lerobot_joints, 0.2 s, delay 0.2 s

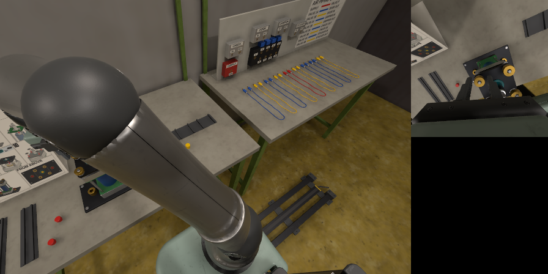R joints -49 25 -20 92 10 64 43, 480 296 204, 0 1 -100, -30 -96 -1, 35. Torso joints 533. Base. Camera -3 110 678, 53 -33 -78, -53 -85 0
{"j1.pos": -49.0, "j2.pos": 25.4, "j3.pos": -20.4, "j4.pos": 92.2, "j5.pos": 9.9, "j6.pos": 63.9, "j7.pos": 43.3, "grip.pos": 31, "t1.pos": 533.0, "forward.pos": 0.0, "left.pos": 0.0, "turn_left.pos": 0.0}

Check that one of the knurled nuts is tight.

{"j1.pos": -47.7, "j2.pos": 24.8, "j3.pos": -18.7, "j4.pos": 91.5, "j5.pos": 8.8, "j6.pos": 65.0, "j7.pos": 36.2, "grip.pos": 31, "t1.pos": 533.0, "forward.pos": 0.0, "left.pos": 0.1, "turn_left.pos": 0.0}
